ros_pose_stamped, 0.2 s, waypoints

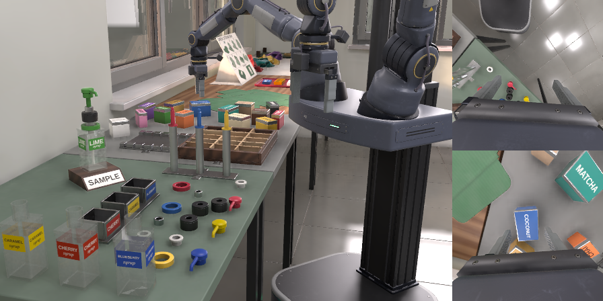R 198 -771 99, 0 1 -100, 26 97 1, 71. L 409 237 259, 0 0 -100, 0 100 0, 110. Base. Camera 1135 1141 495, -46 -84 -29, -87 49 0
right_pose: {position: {x: 0.1985, y: -0.7705, z: 0.0993}, orientation: {x: -0.130, y: -0.992, z: -0.003, w: 0.001}}
right_gripper: {position: 0.0708}
left_pose: {position: {x: 0.4091, y: 0.2365, z: 0.2594}, orientation: {x: 0.000, y: -1.000, z: 0.000, w: 0.001}}
left_gripper: {position: 0.1100}
base: {forward: 0.0000, left: 0.0000, turn_left: 0.000}

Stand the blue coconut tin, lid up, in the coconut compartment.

right_pose: {position: {x: 0.1986, y: -0.7722, z: 0.0978}, orientation: {x: -0.130, y: -0.991, z: 0.000, w: 0.000}}
left_pose: {position: {x: 0.4089, y: 0.2365, z: 0.2594}, orientation: {x: 0.000, y: -1.000, z: 0.000, w: 0.000}}
